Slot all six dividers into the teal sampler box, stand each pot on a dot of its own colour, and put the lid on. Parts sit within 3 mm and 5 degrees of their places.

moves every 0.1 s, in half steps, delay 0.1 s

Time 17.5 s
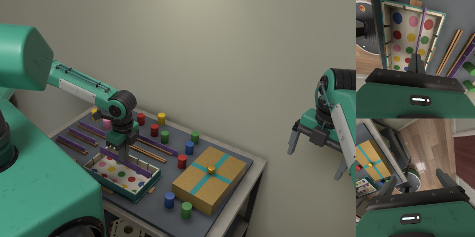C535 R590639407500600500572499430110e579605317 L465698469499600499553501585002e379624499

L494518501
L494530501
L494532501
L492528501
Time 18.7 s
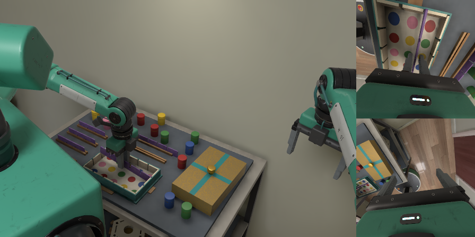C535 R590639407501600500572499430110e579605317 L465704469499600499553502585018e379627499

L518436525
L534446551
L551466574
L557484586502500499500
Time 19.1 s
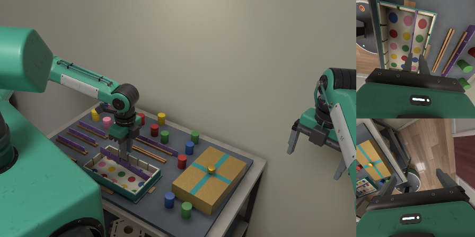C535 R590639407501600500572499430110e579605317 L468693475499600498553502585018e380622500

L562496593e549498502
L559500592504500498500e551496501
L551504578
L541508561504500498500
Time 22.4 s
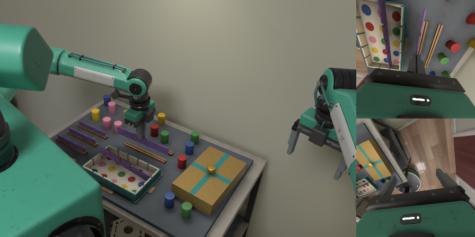C535 R590639407500600500572499430110e579605317 L477689487502600500553499585002e385621500

L447500416497500499500e466502498
L447502416497500499500e471500498
L448502418497500499500
L457504429
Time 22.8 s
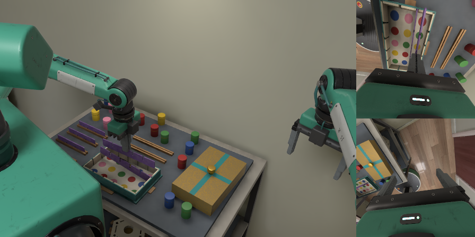C535 R590639407500600499572499430110e579605317 L466689470504600499553499585002e377621499

L466508443497500499500
L478514462
L486512480
L494506492
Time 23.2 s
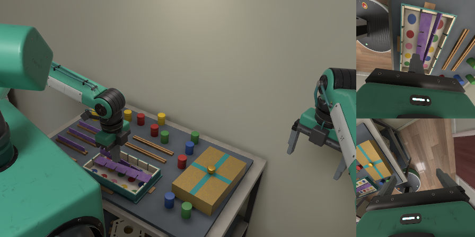C535 R590639407500600500572499430110e579605317 L461691460504600499553499585000e374622499

hold
L500500500
L499498498
hold
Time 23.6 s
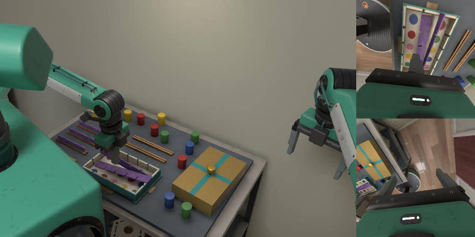C535 R590639407500600500572499430110e579605317 L460692459504600498553499585000e374623499

hold
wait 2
L499502498508498494518
L501506497515498489500
L501510497521496484500
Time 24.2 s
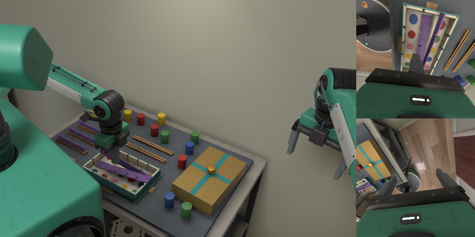C535 R590639407500600500572499430110e579605317 L460693459507600502552495585012e374623499

L502512499527494481500
L504514498530494478500
L505514498530496478500
L504514498530496478500
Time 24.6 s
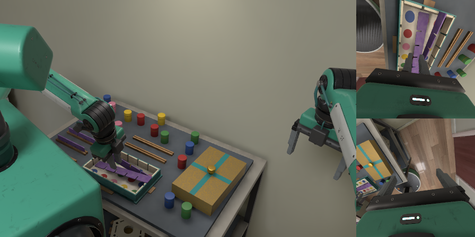C535 R590639407500600500572499430110e579605317 L461695459520596521547472584018e374627499

L504514498530494478500
L504514498530494478500
L505514498530494478500e529532500
L505512498530494478500
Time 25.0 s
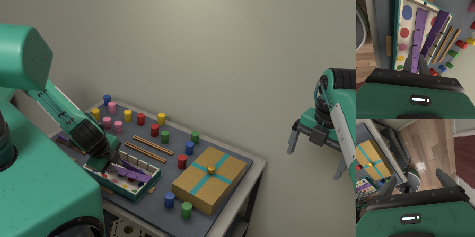C535 R590639407500600500572499430110e579605317 L462698459533585541537448577018e378634498

L504512498528496479500
L503510497523496483500
L502506499515498489500
L502502499508498494500
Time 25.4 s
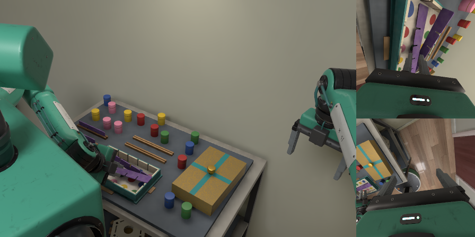C535 R590639407500600500572499430110e579605317 L464701459542571556526431568018e383641498

hold
hold
L497498499
L497500499
L502508499
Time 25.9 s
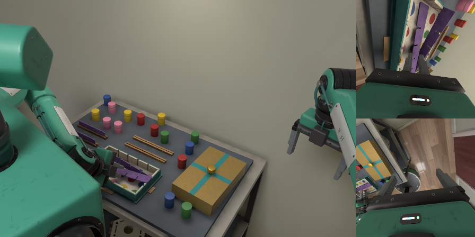C535 R590639407500600500572499430110e579605317 L464701459542569558525429566018e384642497

L505518502
L507518506499500498500
L506514508
L506508508
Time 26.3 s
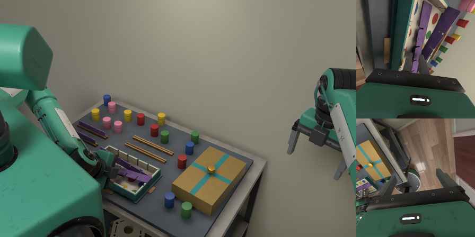C535 R590639407500600500572499430110e579605317 L465704460543569558524429566018e384643497

L505504506
L502496505
L501490506
L501484506
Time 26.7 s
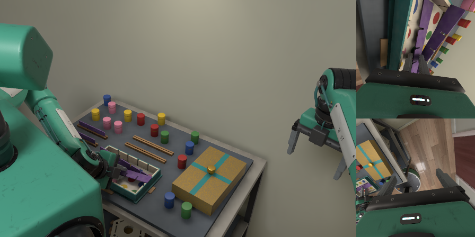C535 R590639407500600500572499430110e579605317 L466705461543569558524429566018e383643497

L501484506
L501488506
L501494506
L502496504
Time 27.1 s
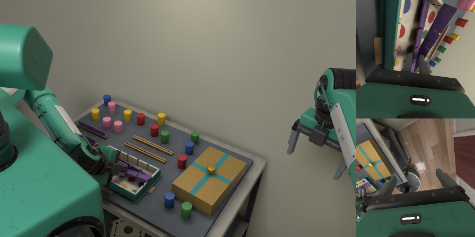C535 R590639407500600500572499430110e579605317 L467703463543569558524429566018e382641497

hold
hold
L497498499500500500482
hold
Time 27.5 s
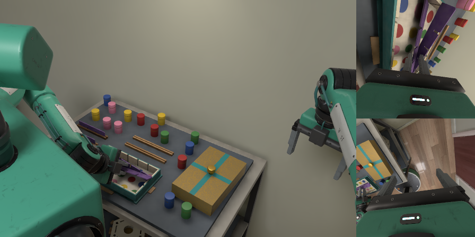C535 R590639407500600500572499430110e579605317 L467702463543569558524429566018e382641498

hold
hold
L499500498498500501500
L498496496495500502500
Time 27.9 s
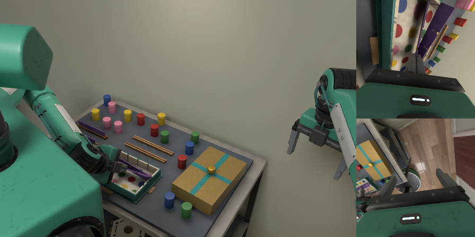C535 R590639407500600500572499430110e579605317 L467702464543569558525429566002e382641498

L499490492491502504500e502480504
L498480490486502508500
L498474490481504515500
L496470491476504520500
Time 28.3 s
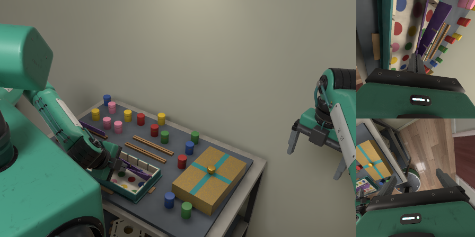C535 R590639407500600500572499430110e579605317 L467700462540575552529436571002e382637498

L493470490472506521500
L491474489470506522500
L491480489470506520500
L489486490470504522500
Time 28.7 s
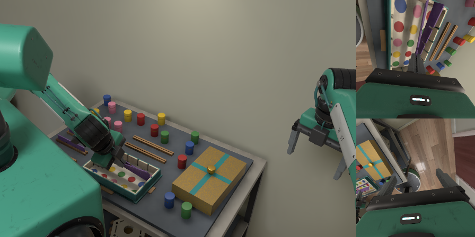C535 R590639407500600500572499430110e579605317 L465694460528591532542459581002e378627499

L489492490469504523500
L490494492469506523500
L490498493470506522500e501482502
L493500494473506519500
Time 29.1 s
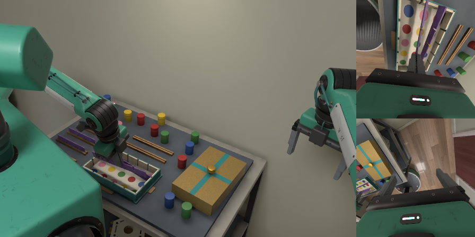C535 R590639407500600500572499430110e579605317 L463693459513599510550485585002e376623499

L496504495477504517500
L497504497485502511500
L497504499492502506500
hold
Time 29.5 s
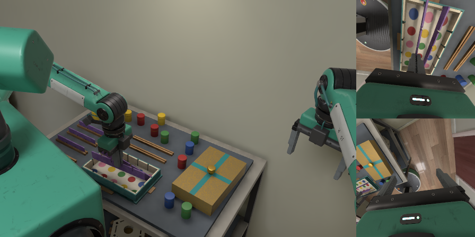C535 R590639407500600500572499430110e579606317 L463694458505600498553500585002e377623499

hold
hold
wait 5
L497504497501500502500
L497510497502500504500
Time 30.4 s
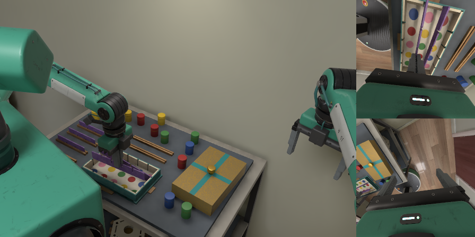C535 R590639407500600500572499430110e579606317 L463694458504600497553500585002e377623499

L497514497
L497512499
L496508500
L495506502
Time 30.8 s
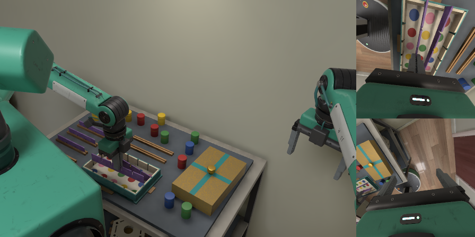C535 R590639407500600500572499430110e579606317 L462697458503600498553501585002e378624499

L496506500503500503500
L499508498505500506500
L499510498
L499508498
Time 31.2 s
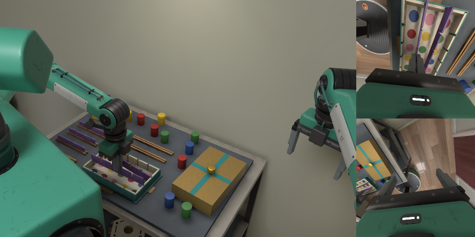C535 R590639407500600500572499430110e579606317 L462699458500600500553500585002e380625500

L499504498
hold
L499500498501500502500
hold
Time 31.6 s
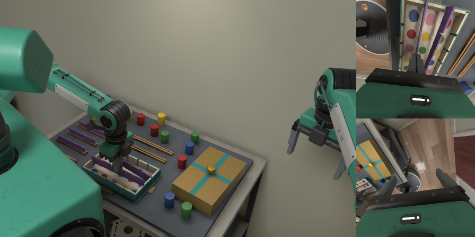C535 R590639407500600500572499430110e579606317 L462700458500600500553500585002e381626500

hold
L499512498
L499526498
L499528498
